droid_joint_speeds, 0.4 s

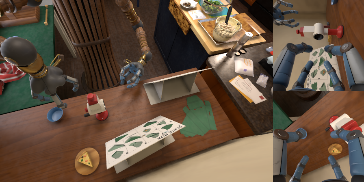R joints 40 101 -85 100 101 -96 51, 675 -165 344, -2 -4 -100, 99 17 -3, 106, tips 0 -64 179, 62 0 179, 0 62 179, -62 0 179. L joints -57 -32 57 121 105 -41 -29, 584 175 160, 64 -77 0, -54 -46 -71, 57, tips 0 38 179, 38 0 179, 0 -38 179, -38 0 179. Torso joints 353. Base. Camera 1051 84 927, -44 16 -88, 29 96 3

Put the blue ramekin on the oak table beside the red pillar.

[0.34, -0.15, -0.14, 0.24, -0.21, 0.05, -0.35, 0.38, 0.000, 0.000, 0.000, 0.000, 0.000, 0.000, 0.000, 0.000, 0.000, 0.000, 0.000, 0.000, 0.00, 0.00, 0.00, 0.00, 0.00, 0.00, 0.00, 0.71, 0.000, 0.000, 0.000, 0.000, 0.000, 0.000, 0.000, 0.000, 0.000, 0.000, 0.000, 0.000, 0.001, 0.000, 0.000, 0.000]
